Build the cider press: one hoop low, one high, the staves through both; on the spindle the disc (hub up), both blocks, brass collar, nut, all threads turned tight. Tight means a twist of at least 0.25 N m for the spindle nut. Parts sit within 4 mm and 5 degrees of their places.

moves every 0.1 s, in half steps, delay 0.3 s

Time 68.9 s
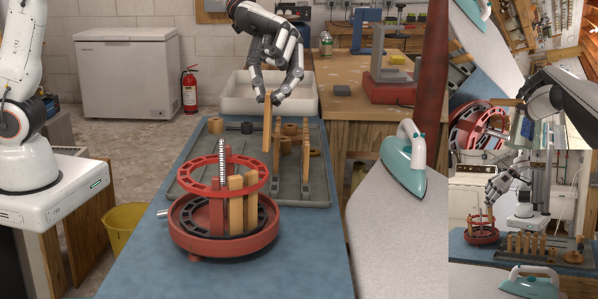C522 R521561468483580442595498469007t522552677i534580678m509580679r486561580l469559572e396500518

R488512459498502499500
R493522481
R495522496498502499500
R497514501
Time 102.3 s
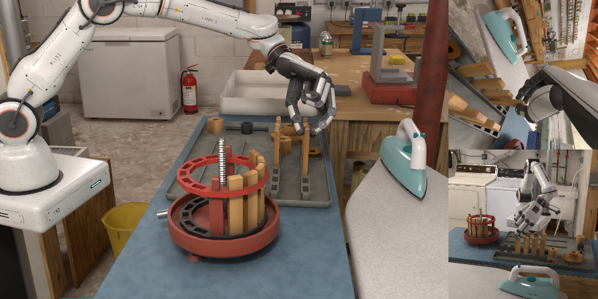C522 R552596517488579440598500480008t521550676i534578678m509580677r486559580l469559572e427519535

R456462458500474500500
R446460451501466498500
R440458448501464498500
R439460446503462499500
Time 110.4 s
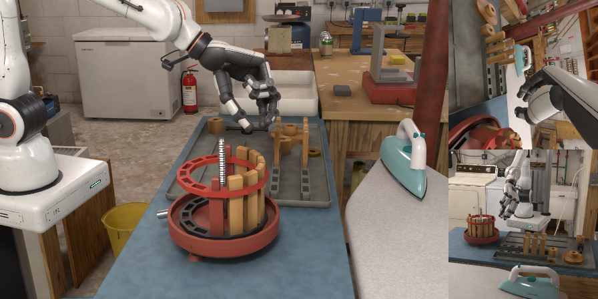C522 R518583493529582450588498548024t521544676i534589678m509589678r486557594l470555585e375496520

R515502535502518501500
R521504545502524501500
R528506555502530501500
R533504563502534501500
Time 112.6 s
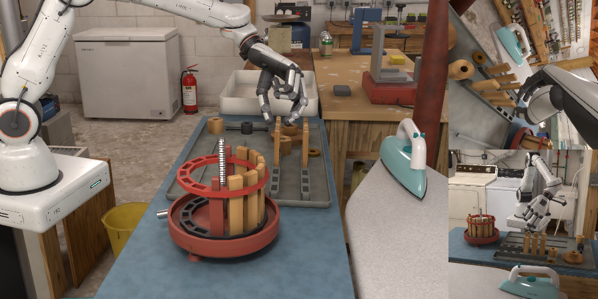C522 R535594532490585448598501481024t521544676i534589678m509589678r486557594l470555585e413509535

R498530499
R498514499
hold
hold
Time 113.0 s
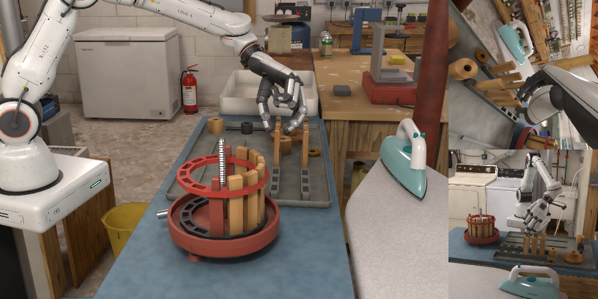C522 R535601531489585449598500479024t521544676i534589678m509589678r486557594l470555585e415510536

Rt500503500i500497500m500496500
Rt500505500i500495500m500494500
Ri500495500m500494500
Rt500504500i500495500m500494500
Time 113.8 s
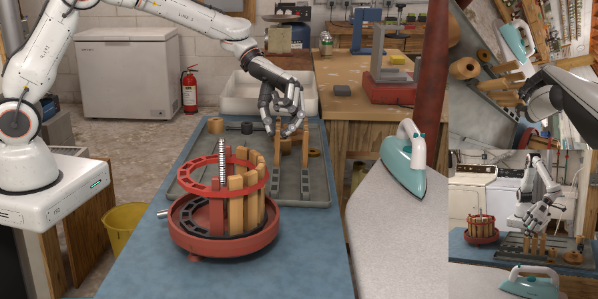C522 R535603531489585449598500479011t521549677i534582678m509581679r486557594l470555585e415510536

Rt501507498i499499499m499496498r500500499l500500499
Rt501512497i499498499m499494498r500500496l501500496
R496496498t501514496i498495498m500493498
R496486498m500493497r500500496l501501496
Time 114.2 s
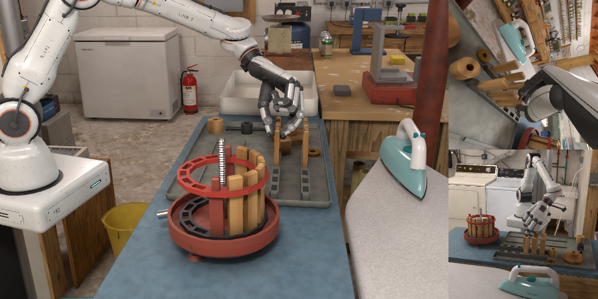C522 R535603531489585449598500479009t521549677i534579678m509579678r486557593l470555585e415510536

R498474499i499494498r500500496l501501496
R497468501r500500496
R496472500r500501496l500501497
R496484498r500501496l500501497
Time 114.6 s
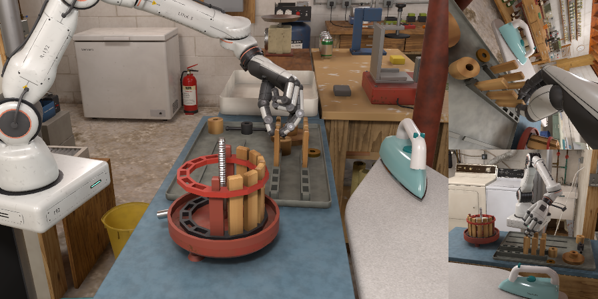C522 R535600531489585449598500479007t521550677i533579678m509578678r486557588l470556579e415510536

hold
R498498499r499501497l500501497
hold
R496494498r499502498l500501498
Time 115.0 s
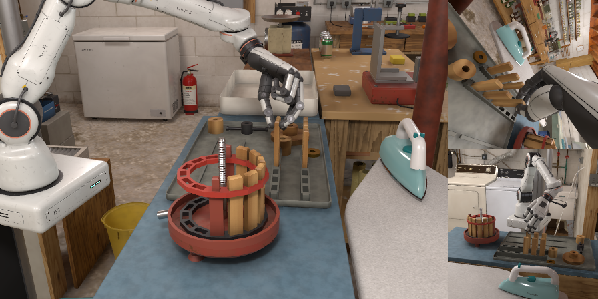C522 R535597531489585449598500479007t521550677i534579678m509578678r487557583l470558575e414509535

R496474498
R495454496498498499500
R486448483498494499500r500502499l500501499
R475456464500488500500
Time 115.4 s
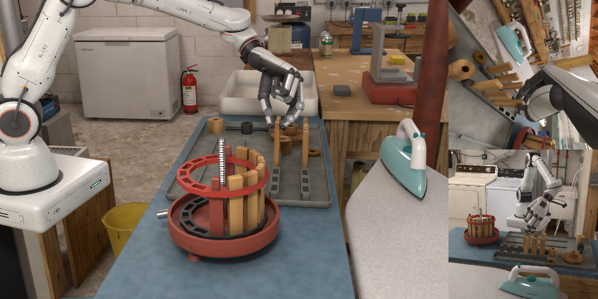C522 R535595531489585449598500479007t521550677i534579678m509578678r486559581l469559573e413509535

R463454441502478501500
R454446424500472500500
R449442419501470498500
R450442418501470498500
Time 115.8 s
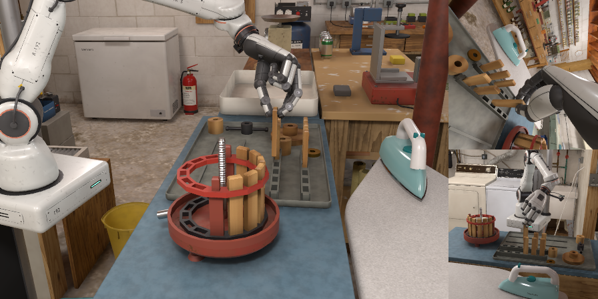C522 R531585524495585447599500490007t521550677i534579678m509578678r486561580l469560572e403503530

R450444418500472500500
R451446420502472501500
R454448426502474501500
R457454430500476500500
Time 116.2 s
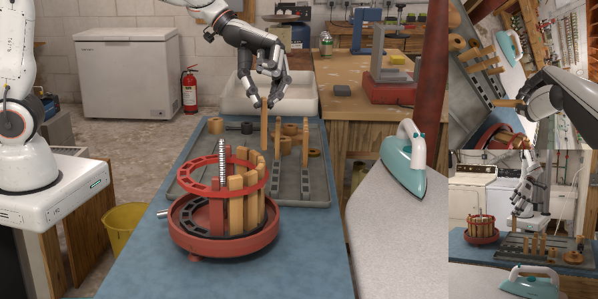C522 R521573506508585447599499513007t521550677i534579678m509578678r486561580l469560572e382497522

R460458433499476502500
R460456433499476502500
R461456436502478501500
R463458437502478501500
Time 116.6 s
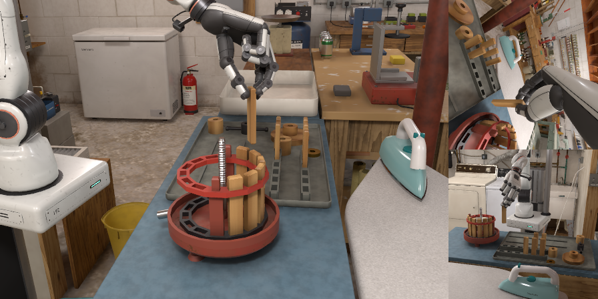C522 R513563491518585450595499532007t521550677i534579678m509578678r486561580l469560572e369496521

R462456434499476502500
R459454431499474502500
R455452425501474503500
R453450419501472503500
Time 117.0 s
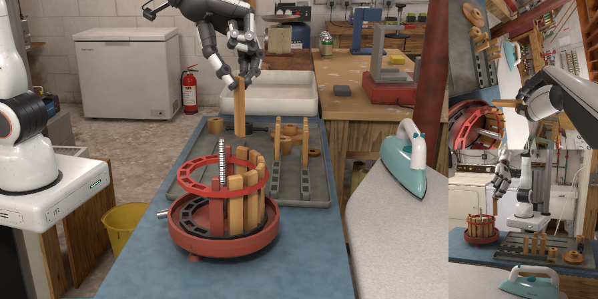C522 R506554478526585454588499547007t521550677i534579678m509578678r486561580l469560572e365496522

R454450417501470503500
R455460420501472503500
R454476417500472504500
R457500425500474504500t500513496m499495498
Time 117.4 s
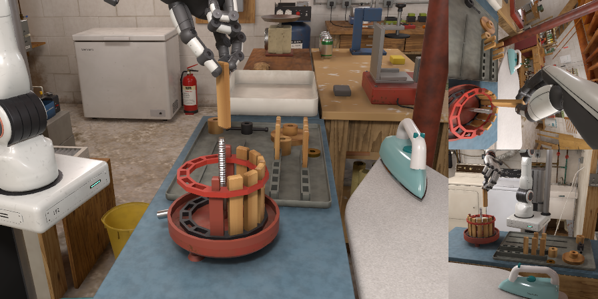C522 R497542460537584461574498567007t521550677i534579678m509578678r486561580l469560572e369496521

R466526440500480504500
R475544458500486504500
R484554473500492504500
R491556485500496504500
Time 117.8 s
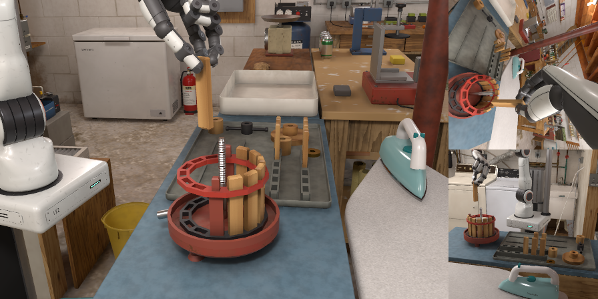C522 R489541444544584469560498580007t521550677i534579678m509579679r486561580l469560572e377497513

R494552495
R495550498501498503500
R496548500
R497544501
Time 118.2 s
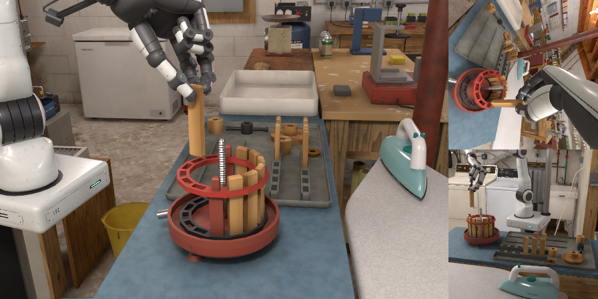C522 R486552440544585471556499583007t521550677i534579678m509579679r486561580l469560572e379497510

R499532502
R499520502
R497508501
hold
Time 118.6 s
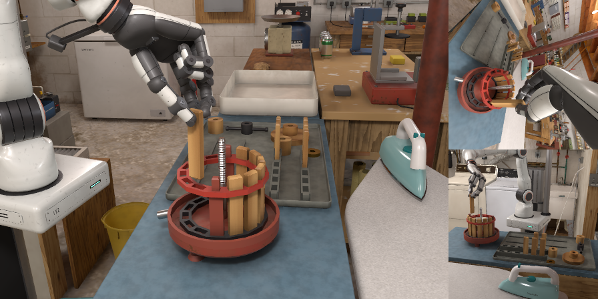C522 R486561440544585472555499583007t521550677i534579678m509579679r486561580l469560572e379497509

hold
hold
hold
R500502500503500497500
R501506498504502495500
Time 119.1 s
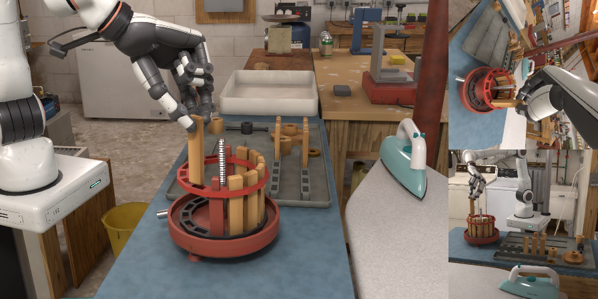C522 R486563440544585471555499583007t521550677i534579678m509579679r486561580l469560572e379497509

R499514497
R500518500
R499514502
hold
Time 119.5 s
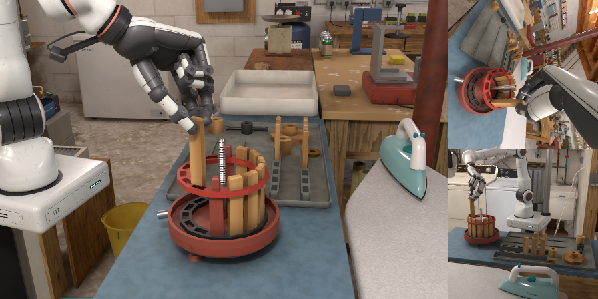C522 R486565440545585473556497583007t521550677i534579678m509579679r486561580l469560572e379497508

hold
hold
hold
hold
hold
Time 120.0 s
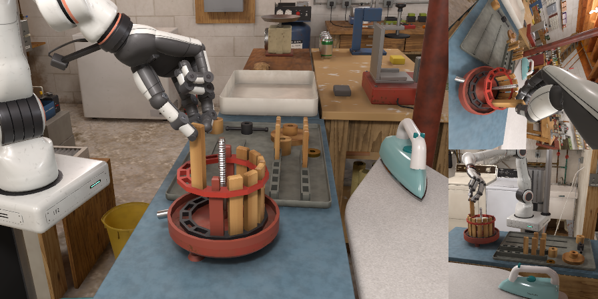C522 R486567440545585473556497583007t521550677i534579678m509579679r486561580l469560572e379497508

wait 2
R499526502
R500554500500498500500
R500574500
R498578499
R497568501
R497550501
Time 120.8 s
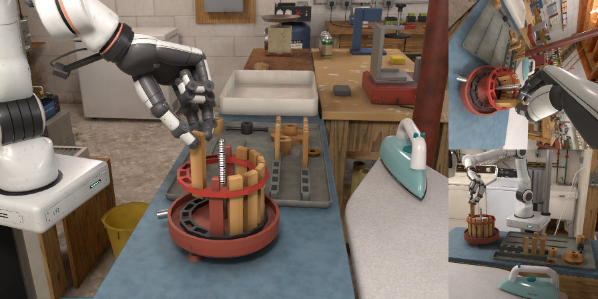C522 R487575440545585473555497583007t521550677i534579678m509579679r486561580l469560572e381498506

R497532501
R497518501t500509497i499495498m500495498
R499508502t500503499i500498499m500498499
R500500500501500498500t500499500i500501500m500501500
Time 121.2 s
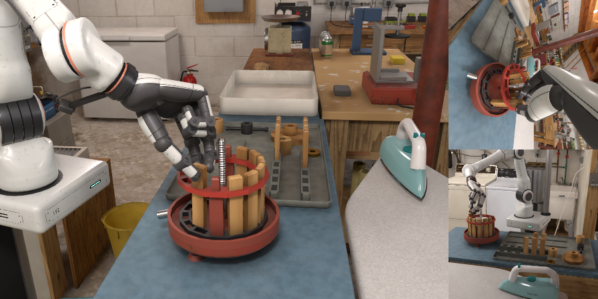C522 R486588440545585473555497583007t521550677i534579678m509579679r486561580l469560572e383499504

Rt500499500i500502500m500502500
Rt500499500i500502500m500502500
R499500502t500498500i500503500m500502500
Rt500495500i500507500m500507500r500499502l500499502
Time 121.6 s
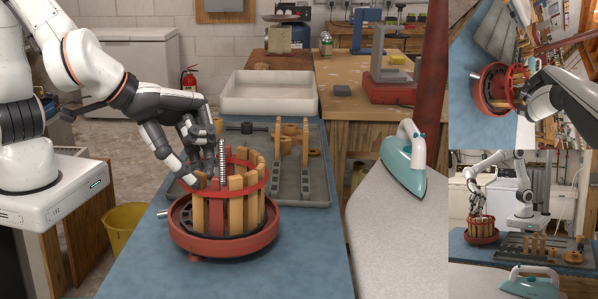C522 R486590440546585474555496583010t521549677i534580678m509580679r486561580l469560572e383499504

Rt500495500i500507500m500507499r500498506l501496504
Rt500498500r500498505l501498504
Rr500498509l501498507
Rl501499506
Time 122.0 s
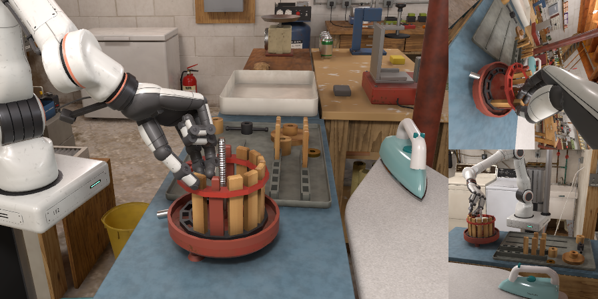C522 R487590440546585474555496583019t521545677i534585678m509586679r486560581l468559573e383499504

Rr500499506l500500503
Rt500501500r500500503l500500502
Rr500500502l500500503
hold
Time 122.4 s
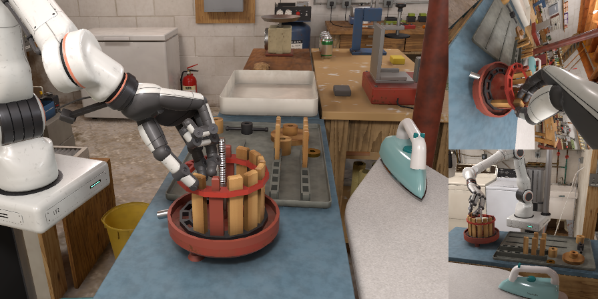C522 R486590440546585474555496583023t521544677i534588678m509589678r486557591l469556581e383499504

Rl501500502
hold
R497494501
R497472501
R499446502
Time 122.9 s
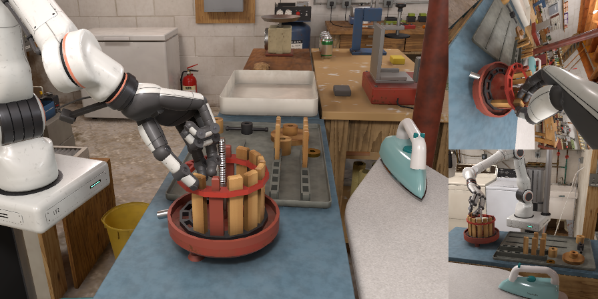C522 R486590440546585474555496583022t521545677i534588678m509589678r486557593l470556584e383499504

R502422505500502500500
R508408512500504500500
R519414531499510502500
R533432548497516501500
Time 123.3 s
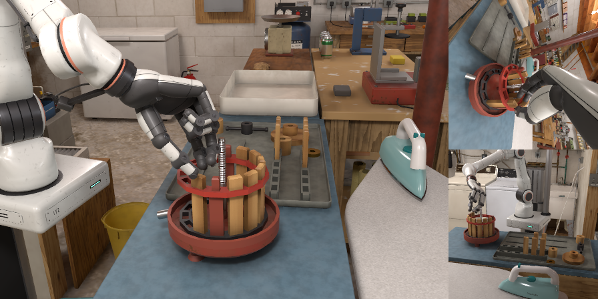C522 R487580440546585473556496583022t521545677i534588678m509589678r486557594l470556584e381498506

R548460564496524498500
R557484577496528498500t500499500m500501500
R563506584496530498500
R563518584497532497500
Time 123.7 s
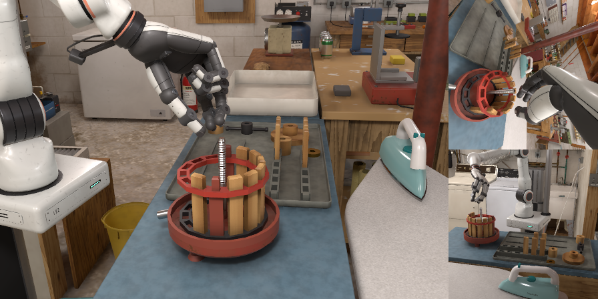C522 R494565449541585467566498575022t521545677i534588678m509589678r486557594l470556584e376496515

R555522576497528497500
R548520568497524497500
R544518562497520497500
R540516556497518497500
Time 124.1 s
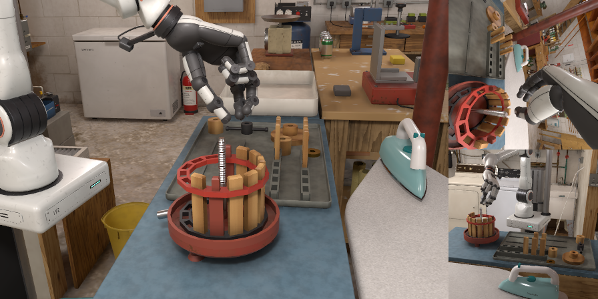C522 R506568466531584456581500558024t521544677i534588678m509589678r486557594l470556584e371496520

R537514550499518497500
R537516548499516497500
R537516548497516497500
R536516547496516498500
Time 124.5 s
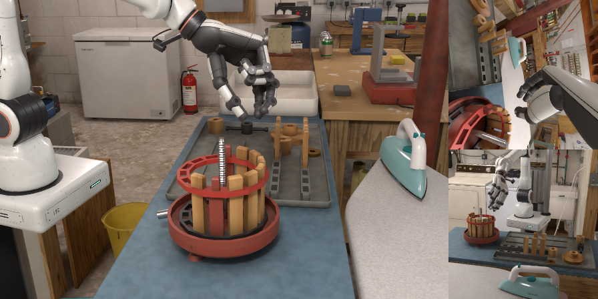C522 R515572478524583450590500544024t521544677i534588678m509589678r486557594l470556584e374496520

R535514549498516499500
R540516551498520499500
R548518559496524498500
R554522569496526498500
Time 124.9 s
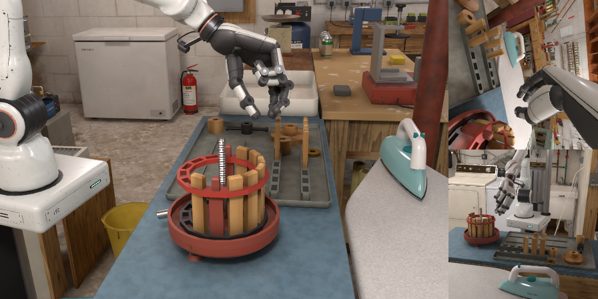C522 R523575489518582446595501532024t521544677i534588678m509589678r486557594l470556584e381497520

R562524577496528498500
R565526580496530498500
R565526580496530498500
R565526580496530498500
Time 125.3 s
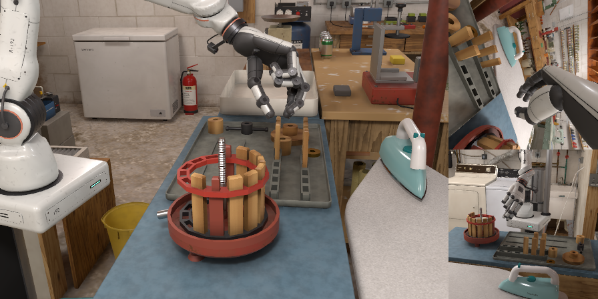C522 R532579501508581443599501515024t521544677i534588678m509589678r486557594l470556584e392499522

R562524577496530500500
R556524570496528500500
R540530551496518498500
R522536530496510498500
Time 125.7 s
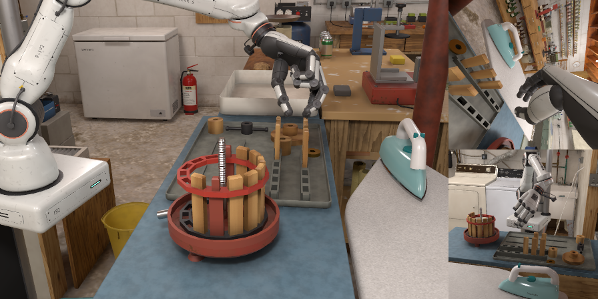C522 R546584519495580440600500492024t521544677i534588678m509589678r486557594l470556584e414508530

R508532512
R499524502500500500500
R496512498
hold
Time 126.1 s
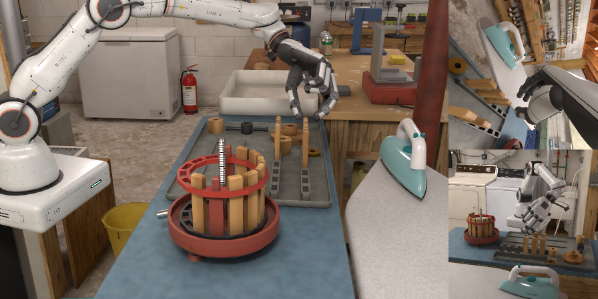C522 R554592529487579440598500478024t521544677i534588678m509590678r486557594l470556584e431523540

hold
hold
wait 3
R497498497
hold
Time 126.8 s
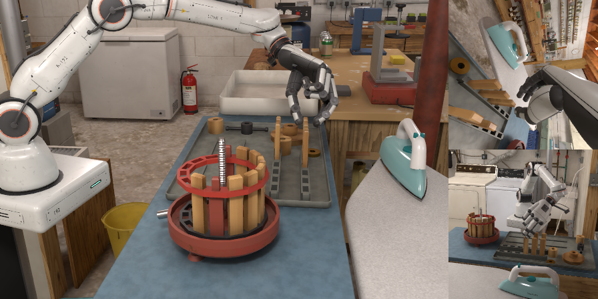C522 R554594529487579440598500479024t521544677i534588678m509590678r486557594l470556584e431523540

hold
R496496498
hold
R496500498
R496518498
R496536500501498498500
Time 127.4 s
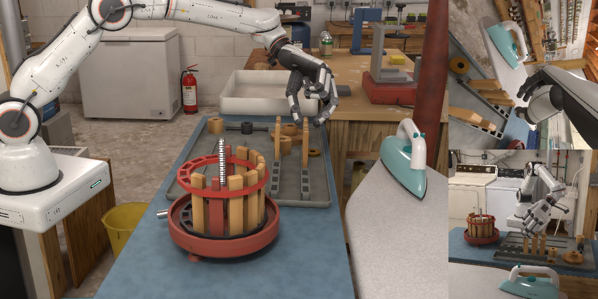C522 R554594529487579440598500479024t521544677i534588678m509590678r486557594l470556584e431523540

R494540499
R496530498
R498516499
hold
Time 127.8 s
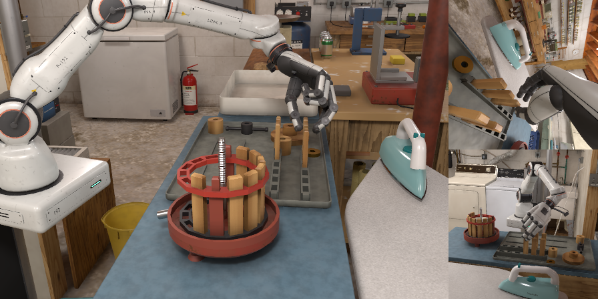C522 R553600529488579440598500479024t521544677i534588678m509590678r486557594l470556584e431523540

hold
Rt500503500i500497500m500498500
R496498498t500506500i500494500m500495500
Rm500495500
Rt500505500i499494500m500495500
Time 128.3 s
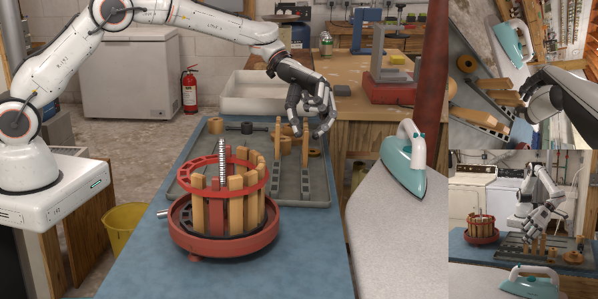C522 R553603529488579440598499480024t521544677i534588678m509589678r486557594l470556584e431524540

Rt500505500i499494500m500495500
Rt500505500i500494500m500495500
Rt501502499i500498499m500499499
Rt501507497i499497498m500498498r500500499l500500499
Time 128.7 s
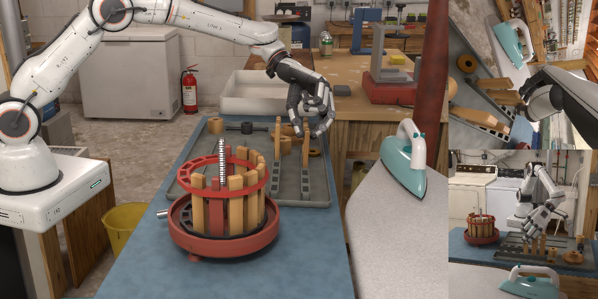C522 R553603529488579440598499480011t521550677i534581678m509583678r486557594l470556584e431524540

Rt502512496i499496498m500496498r500500496l500500496
Rt501513496i499494498m499495498l501501496
R496496498r500500496l501501496
R496486498t501511497r500500496l501501497
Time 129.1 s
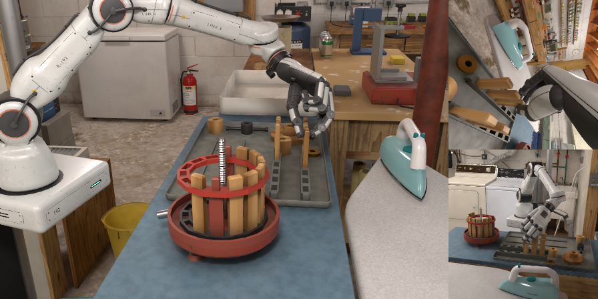C522 R553603529488579440598499480009t521551677i534580678m509582678r486557593l470556584e431524540

R498474499m500495498r500500496l501501497
R497470501r500501496l500501497
R496472500r500501496l500501497
R496482498
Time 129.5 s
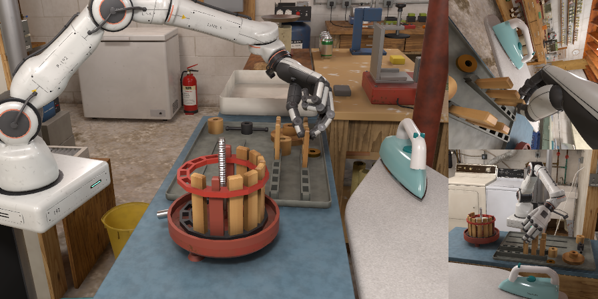C522 R553602529488579440598499480007t521552676i534580678m509582678r486557588l470557579e431523540

Rr499501496l500501497
hold
hold
R496472498r500502499l500500499
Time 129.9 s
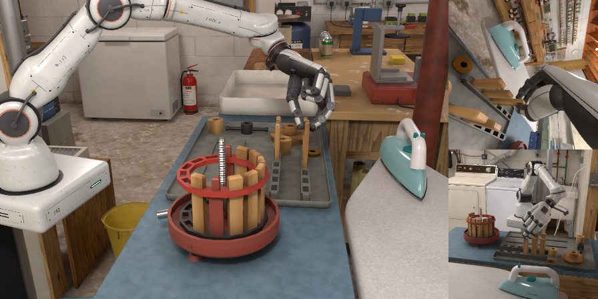C522 R553597529488579440598499480007t521552677i534580678m509582678r486558583l470558575e430522540

R494450495500498500500
R482444483500496500500
R465454466500492500500r499502499
R447452447500488500500
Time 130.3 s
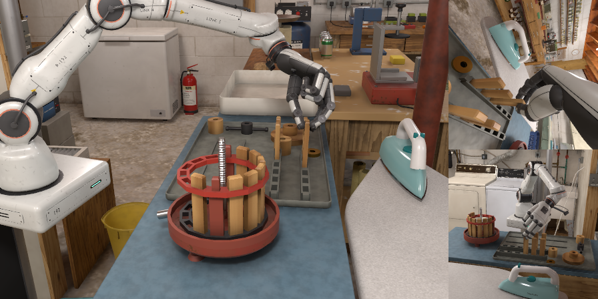C522 R553596529488579440598500479007t521552677i534580678m509582678r486559580l469559573e430522540

R435446435501486498500
R431444429503484499500
R428444427502484501500
R429444426500484500500
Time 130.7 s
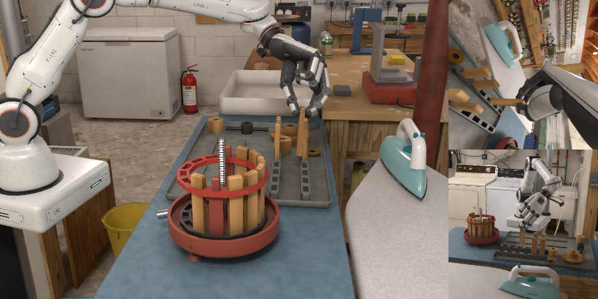C522 R545583520493579439599499487007t521552677i534580678m509582678r485561579l469559572e415509532

R430444426500484500500
R431444429502484501500
R430444428502484501500
R428444427502486501500
